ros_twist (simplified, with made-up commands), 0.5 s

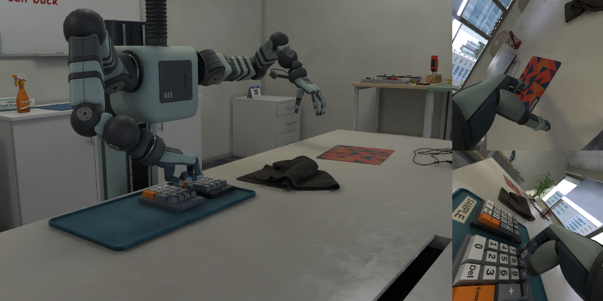R 477 -322 38, 9 31 -95, 48 82 31, 0, tips 18 37 67, 15 39 104, 5 36 62, -8 34 55. L 376 379 127, 1 0 -100, -100 8 -1, 77, tips 12 6 104, 17 -82 106, 4 -85 105, -11 -85 102. Base. Camera 1171 -1070 334, -61 77 -20, 78 62 -1

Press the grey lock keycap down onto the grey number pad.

right_twist: {linear: {x: 0.004, y: -0.001, z: 0.035}, angular: {x: 0.00, y: 0.00, z: 0.00}}
right_gripper: {position: 0.000}
right_thumb: {thumb_x: 0.000, thumb_y: 0.000, thumb_z: 0.000}
right_index: {index_x: 0.000, index_y: 0.000, index_z: 0.000}
right_middle: {middle_x: 0.000, middle_y: 0.000, middle_z: 0.000}
right_ring: {ring_x: 0.000, ring_y: 0.000, ring_z: 0.000}
left_twist: {linear: {x: 0.000, y: -0.001, z: 0.000}, angular: {x: 0.00, y: 0.00, z: 0.00}}
left_gripper: {position: 0.077}
left_thumb: {thumb_x: 0.000, thumb_y: 0.000, thumb_z: 0.000}
left_index: {index_x: 0.000, index_y: 0.000, index_z: 0.000}
left_middle: {middle_x: 0.000, middle_y: 0.000, middle_z: 0.000}
left_ring: {ring_x: 0.000, ring_y: 0.000, ring_z: 0.000}
cmd_vel: {linear: {x: 0.000, y: 0.000}, angular: {z: 0.000}}
